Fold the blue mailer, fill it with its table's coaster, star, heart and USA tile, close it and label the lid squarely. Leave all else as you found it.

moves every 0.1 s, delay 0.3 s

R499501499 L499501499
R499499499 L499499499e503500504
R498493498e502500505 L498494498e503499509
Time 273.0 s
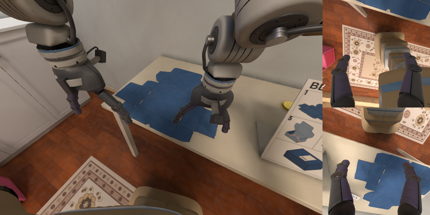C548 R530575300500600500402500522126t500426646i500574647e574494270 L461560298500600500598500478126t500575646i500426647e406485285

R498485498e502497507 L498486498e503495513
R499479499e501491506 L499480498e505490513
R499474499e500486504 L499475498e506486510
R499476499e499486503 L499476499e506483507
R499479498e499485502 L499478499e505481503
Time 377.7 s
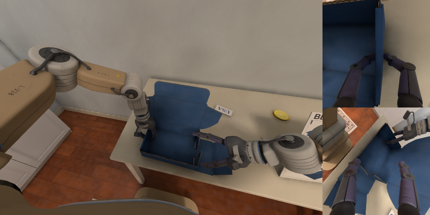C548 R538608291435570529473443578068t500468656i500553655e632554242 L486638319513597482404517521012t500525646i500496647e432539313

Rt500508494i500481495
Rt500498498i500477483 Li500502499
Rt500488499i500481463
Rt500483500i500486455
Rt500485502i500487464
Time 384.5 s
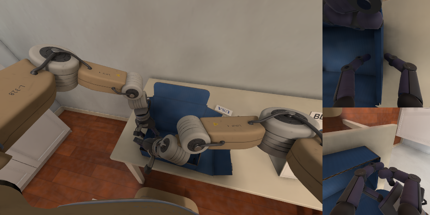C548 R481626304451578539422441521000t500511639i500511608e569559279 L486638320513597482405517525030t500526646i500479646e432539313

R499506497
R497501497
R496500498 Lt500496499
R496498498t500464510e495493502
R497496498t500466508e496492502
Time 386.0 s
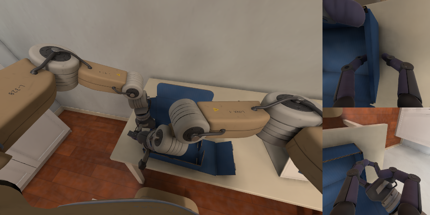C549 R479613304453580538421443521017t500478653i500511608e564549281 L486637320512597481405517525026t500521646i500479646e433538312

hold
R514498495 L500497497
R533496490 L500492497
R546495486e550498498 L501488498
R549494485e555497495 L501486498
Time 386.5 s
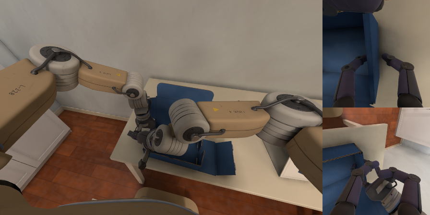C549 R479613304453580538421443521000t500500646i500511608e564549281 L486638320512597481405517525026t500522646i500479646e433538312

R549495487499499500500e557500489 L500483498
R548497490498499500500e560502484 L500481498
R549499492498499500500e561503478 L501477497
R549500494497498500500e559504472 L501475496
R550500495497498500500e558505466 L505475495501500499500
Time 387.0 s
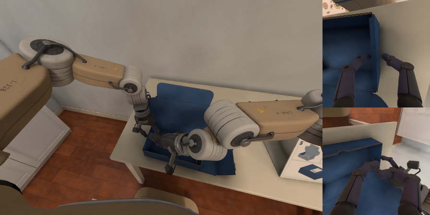C549 R501610300452579538421442521000t500500646i500511608e586547279 L486631320513597482405517525026t500522646i500479646e431534312

R549500496497498500500e551502464 L512479492503499498500
R549500496497498500500e545500462 L519486489505499497500
R549500496497499501500e538499461 L523494486506498496500
R549500497497499501500 L525498486506498496500
R550500497498498500500 L526499486506498495500
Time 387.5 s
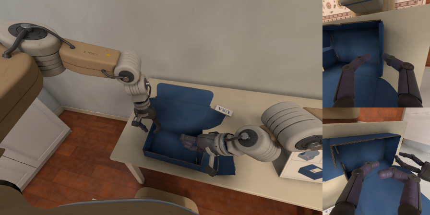C549 R528610298450580533421442521000t500500646i500511608e615547264 L489618319515598484405518525026t500522646i500479646e430526311

R550500497498498500500 L525499486507498495500e519505500
R549500498497498500500 L525499486507498495500e521503499
R548500498497498500500 L525498486507498495500
R549500497497499500500 L525499486506498495500
R536500497498499500500 L518499489505499496500
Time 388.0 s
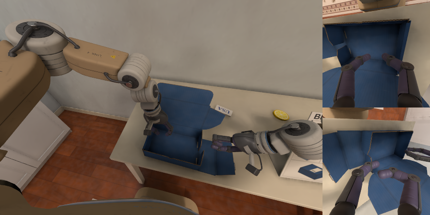C548 R555610297448581528421442521000t500500646i500511608e633545241 L503616314523597497406523524026t500522646i500479646e436526311

R516500498 L508500494
L500500497
hold
hold
hold
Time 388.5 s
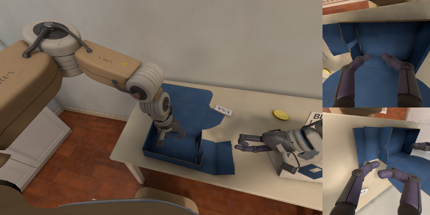C548 R575609296446581523421442521000t500500646i500511608e638542229 L514615310529595507407527525026t500522646i500479646e443526311

hold
Rt500495502i500501505
Rt500476507i500511523
Rt500453507i500536538
Rt500441500i500553532
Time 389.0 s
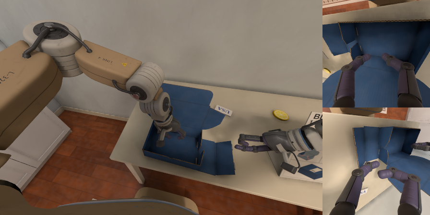C548 R575610296447581523421442521000t500500646i500511608e638542229 L514615310530595506407527525026t500522646i500479646e443526311

Rt500452494i500546515
Rt500471492i500527501
Ri500513498
hold
hold
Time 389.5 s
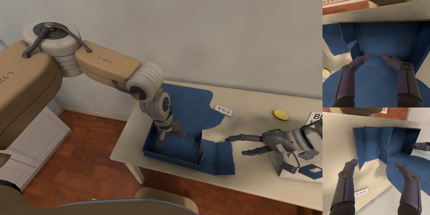C548 R575610296447582523421443521107t500438651i500561649e638542229 L514615310530595506407527525026t500522646i500479646e443526311

Lt500496501i500501501
Lt500480502i500504504
Lt500459497i500508507
Lt500450487i500508507
Lt500460484i500510504
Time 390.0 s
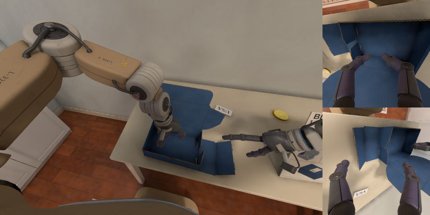C548 R575610296447582523421443521126t500425646i500574647e638542229 L514615310530595506407527525025t500521646i500479647e443526311

Lt500475486i500512501
Lt500483488i500509500
Lt500491493i500510500
Lt500495495i500528489
Lt500509500i500525474
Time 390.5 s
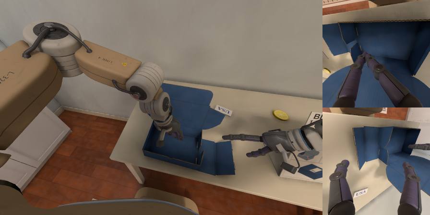C548 R575610296447582523421443521126t500425646i500574647e638542229 L514615310530595506407527525000t500479644i500469658e443526311

Lt500519501i500517456
Lt500519501i500512457
Lt500518504i500512467
Lt500507500
Lt500502500i500499496
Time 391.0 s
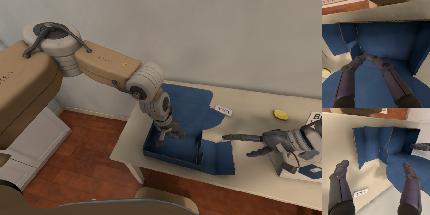C548 R575610296447582523421443521126t500425646i500574647e638542229 L514615310530595506407527525000t500483640i500474644e443526311

Rt500501501i500499500 Li500501498
R491503500t500513501i500488500 L495511503t500499501i500501498
R478506503t500513500 L491528512i500501499
R469508506500500501500t500510499i500490499 L488540518i500501499
R466508507t500506499i500491499 L488543519
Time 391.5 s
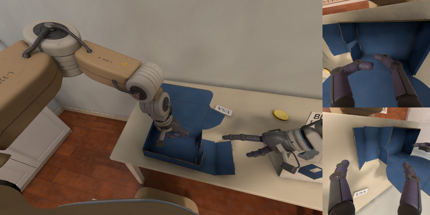C548 R575610296447582523421443521126t500425646i500574647e638542229 L514615310530595506407527525000t500502645i500487610e443526311

R466509504500500501500t500505500i500496500e484508534 L490540514e500529500
R466509500499499501500t500505500i500496500 L494534507t500499501i500501499e504525499
R467511495498498501500t500504502i500485501 L497527501e506522498
R467514491496497501500t500501500i500498500 L497521499i500501500e507519497
R469515488495497501500t500505500i500489500 L498514498e507513497
